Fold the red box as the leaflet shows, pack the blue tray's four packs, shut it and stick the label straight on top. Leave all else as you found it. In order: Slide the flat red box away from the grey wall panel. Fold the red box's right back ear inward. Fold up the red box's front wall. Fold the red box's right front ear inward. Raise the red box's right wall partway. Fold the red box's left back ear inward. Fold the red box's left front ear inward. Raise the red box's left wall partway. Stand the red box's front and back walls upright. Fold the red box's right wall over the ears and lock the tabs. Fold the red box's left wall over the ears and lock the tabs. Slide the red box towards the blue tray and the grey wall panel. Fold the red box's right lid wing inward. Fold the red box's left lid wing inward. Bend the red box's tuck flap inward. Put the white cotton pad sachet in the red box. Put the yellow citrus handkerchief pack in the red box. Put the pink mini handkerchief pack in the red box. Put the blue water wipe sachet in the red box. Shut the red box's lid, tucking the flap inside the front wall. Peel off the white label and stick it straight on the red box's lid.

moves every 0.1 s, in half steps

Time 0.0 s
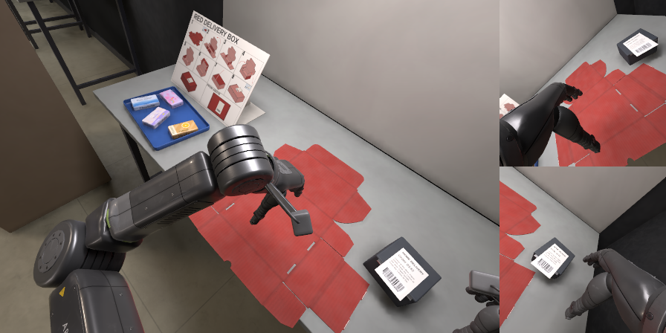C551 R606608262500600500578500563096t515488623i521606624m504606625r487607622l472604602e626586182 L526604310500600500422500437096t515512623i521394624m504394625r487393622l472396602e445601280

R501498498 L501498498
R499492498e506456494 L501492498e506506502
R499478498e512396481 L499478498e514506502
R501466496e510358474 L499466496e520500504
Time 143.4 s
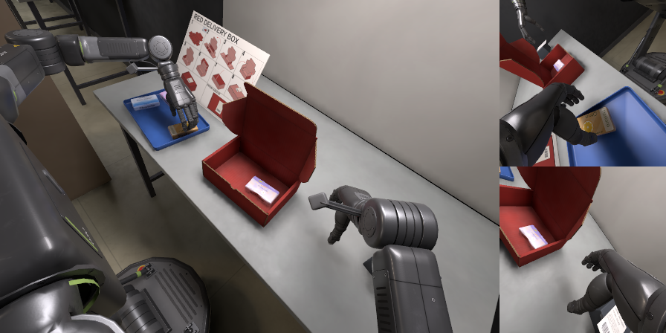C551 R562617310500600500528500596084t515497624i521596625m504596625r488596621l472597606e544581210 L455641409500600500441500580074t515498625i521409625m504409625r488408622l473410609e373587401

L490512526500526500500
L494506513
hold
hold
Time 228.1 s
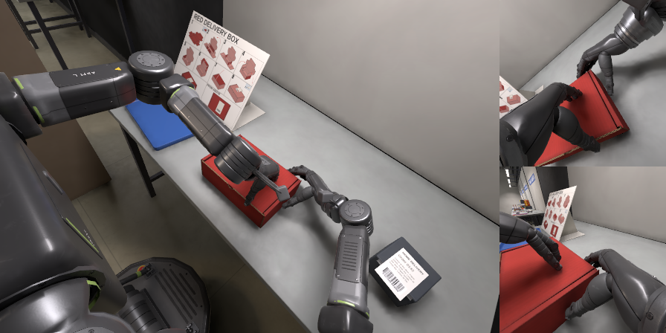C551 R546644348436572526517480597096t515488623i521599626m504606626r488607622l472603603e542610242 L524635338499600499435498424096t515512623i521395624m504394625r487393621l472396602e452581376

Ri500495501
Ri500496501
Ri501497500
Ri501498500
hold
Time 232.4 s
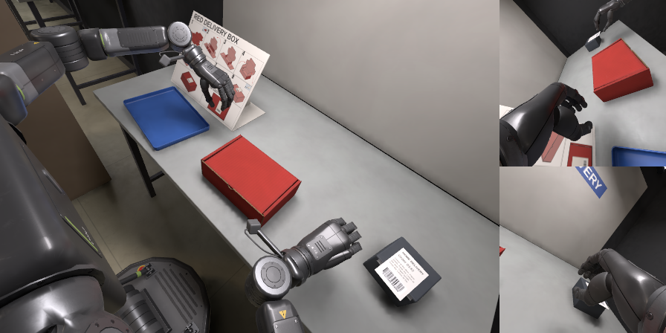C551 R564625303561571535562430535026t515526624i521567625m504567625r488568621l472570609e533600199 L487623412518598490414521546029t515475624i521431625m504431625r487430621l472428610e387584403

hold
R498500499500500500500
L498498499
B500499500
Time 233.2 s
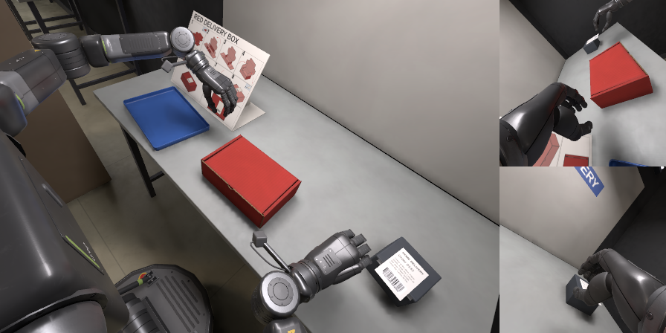C551 R568625294561571535561429535026t515526624i521567625m504567625r488568621l472570609e538600191 L491624402518598490414521546029t515476624i521431625m504431625r487430621l472428610e391584395

B481448501
B482449501
B485457501
B490470501
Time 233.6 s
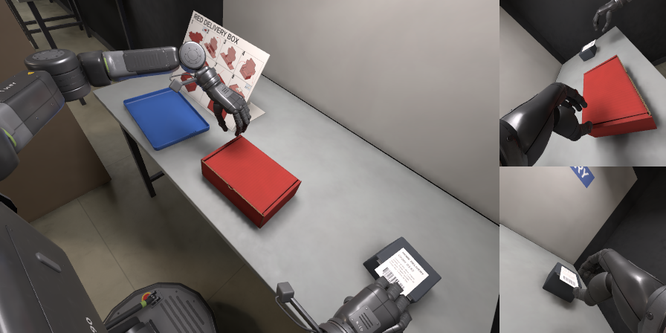C551 R578625273561571535562429535026t515526624i521567625m504567625r488568621l472570609e547601172 L501623381518598491414520546029t515476624i521431625m504431625r487430621l472428610e400584375

B495486501
hold
hold
hold
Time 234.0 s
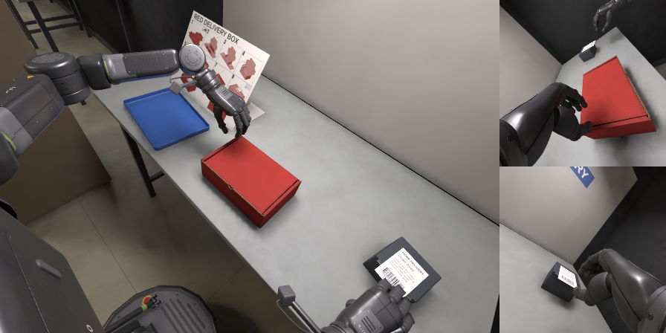C551 R578624273561571535561429536026t515526624i521567625m504567625r488568621l472570609e549602169 L500624382518598490413521546029t515476624i521431625m504431625r487430621l472428610e401584371

hold
hold
hold
hold
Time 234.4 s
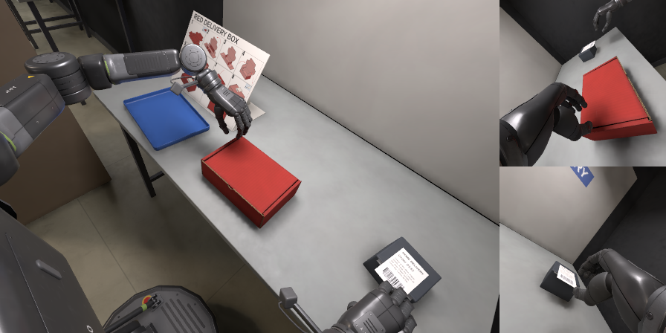C551 R579625272561571535561429535026t515526624i521567625m504567625r488568621l472570609e549601169 L501623381518598490414520546029t515476624i521431625m504431625r487430621l472428610e401584371

hold
R503508503
R511518504
R521534506
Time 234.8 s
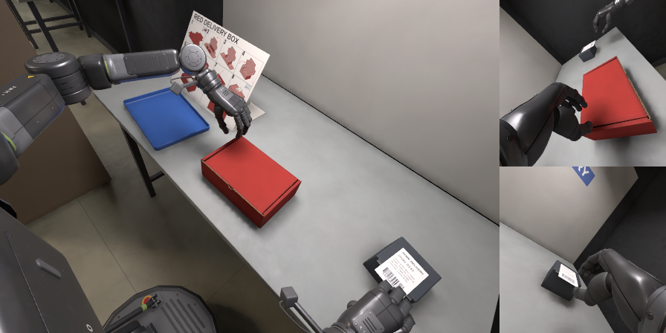C551 R580627273561571535561429535026t515526624i521567625m504567625r488568621l472570609e549602169 L501623381518598490414521546029t515476624i521431625m504431625r487430621l472428610e401584371

R527540508
R525540508
R519530506
R510516503
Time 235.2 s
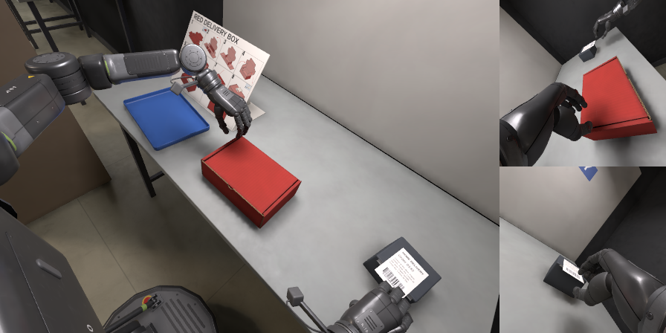C551 R585634274561571535561429535026t515526624i521567625m504567625r488568621l472570609e548605170 L501623381518598490414521546029t515476624i521431625m504431625r487430621l472428610e401584371

hold
hold
hold
R512502510
R524508518
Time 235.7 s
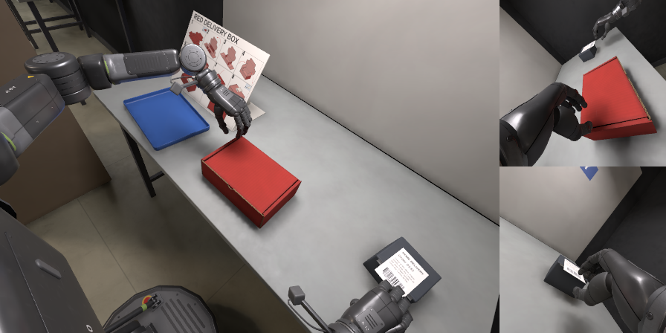C551 R586635276561571535561429535026t515526624i521567625m504567625r488568621l472570609e548606171 L501623381518598490414521546029t515476624i521431625m504431625r487430621l472428610e401584371

R535512528
R537512528
R538508526
R533504521
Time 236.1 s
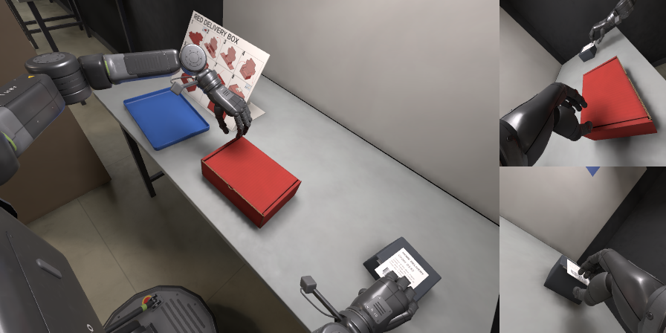C551 R594638281561571535561429535026t515526624i521567625m504567625r488568621l472570609e549610176 L501623381518598490414521546029t515476624i521431625m504431625r487430621l472428610e401584371

R528502517e509502519
R525500514
R514500508
hold
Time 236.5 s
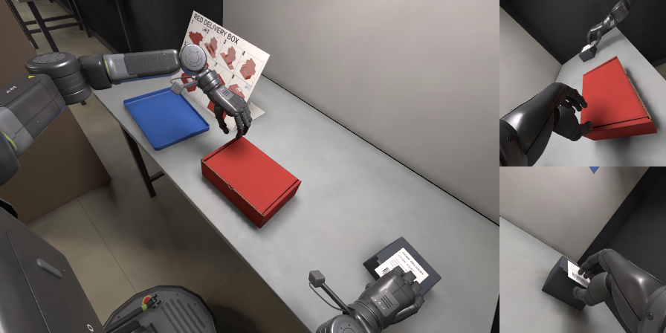C551 R598638283561571535561430535026t515526624i521567625m504567625r488568621l472570609e550610179 L501623381518598490414521546029t515476624i521431625m504431625r487430621l472428610e401584371

hold
R499496498
hold
Rt500506500i500496500m500496500r500496500l500495500
hold
Ri500495500m500496500r500496500l500495500
